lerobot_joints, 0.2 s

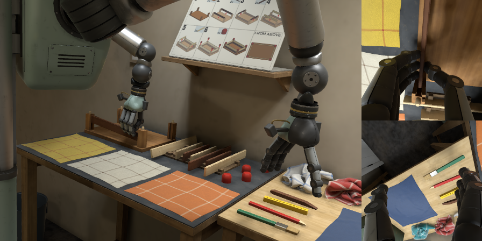R joints -53 132 28 104 -53 16 48, 508 -380 167, 0 0 -100, 0 100 0, 126, tips 0 -75 145, 23 74 147, 0 74 147, -23 74 147. L joints 98 63 -125 111 -68 -4 -19, 406 376 69, -10 4 -99, 90 42 -8, 2, tips 0 11 145, 23 -9 146, 0 -9 146, -23 -9 146. Torso joints 790. Base. Camera -138 -969 480, 48 85 -24, 88 -47 9
{"right_j1.pos": -52.8, "right_j2.pos": 132.5, "right_j3.pos": 27.9, "right_j4.pos": 104.0, "right_j5.pos": -52.8, "right_j6.pos": 16.0, "right_j7.pos": 48.3, "right_grip.pos": 100, "right_thumb_x.pos": 0.0, "right_thumb_y.pos": -75.3, "right_thumb_z.pos": 145.1, "right_index_x.pos": 23.0, "right_index_y.pos": 73.6, "right_index_z.pos": 146.7, "right_middle_x.pos": 0.0, "right_middle_y.pos": 73.6, "right_middle_z.pos": 146.7, "right_ring_x.pos": -23.0, "right_ring_y.pos": 73.6, "right_ring_z.pos": 146.7, "left_j1.pos": 97.6, "left_j2.pos": 63.2, "left_j3.pos": -124.7, "left_j4.pos": 111.1, "left_j5.pos": -68.1, "left_j6.pos": -3.9, "left_j7.pos": -19.4, "left_grip.pos": 2, "left_thumb_x.pos": 0.0, "left_thumb_y.pos": 10.8, "left_thumb_z.pos": 144.6, "left_index_x.pos": 23.0, "left_index_y.pos": -9.2, "left_index_z.pos": 146.3, "left_middle_x.pos": 0.0, "left_middle_y.pos": -9.1, "left_middle_z.pos": 146.5, "left_ring_x.pos": -23.0, "left_ring_y.pos": -9.1, "left_ring_z.pos": 146.5, "t1.pos": 789.9, "forward.pos": 0.0, "left.pos": 0.0, "turn_left.pos": 0.0}

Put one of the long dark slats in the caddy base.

{"right_j1.pos": -52.8, "right_j2.pos": 132.5, "right_j3.pos": 27.9, "right_j4.pos": 104.0, "right_j5.pos": -52.8, "right_j6.pos": 16.0, "right_j7.pos": 48.4, "right_grip.pos": 100, "right_thumb_x.pos": 0.0, "right_thumb_y.pos": -75.3, "right_thumb_z.pos": 145.1, "right_index_x.pos": 23.0, "right_index_y.pos": 73.6, "right_index_z.pos": 146.8, "right_middle_x.pos": 0.0, "right_middle_y.pos": 73.6, "right_middle_z.pos": 146.8, "right_ring_x.pos": -23.0, "right_ring_y.pos": 73.6, "right_ring_z.pos": 146.8, "left_j1.pos": 96.9, "left_j2.pos": 63.0, "left_j3.pos": -124.8, "left_j4.pos": 110.4, "left_j5.pos": -67.4, "left_j6.pos": -4.1, "left_j7.pos": -20.0, "left_grip.pos": 0, "left_thumb_x.pos": 0.0, "left_thumb_y.pos": -7.4, "left_thumb_z.pos": 135.6, "left_index_x.pos": 23.0, "left_index_y.pos": 3.4, "left_index_z.pos": 140.8, "left_middle_x.pos": 0.0, "left_middle_y.pos": 3.7, "left_middle_z.pos": 140.6, "left_ring_x.pos": -23.0, "left_ring_y.pos": 2.2, "left_ring_z.pos": 141.6, "t1.pos": 789.9, "forward.pos": 0.0, "left.pos": -0.1, "turn_left.pos": 0.0}
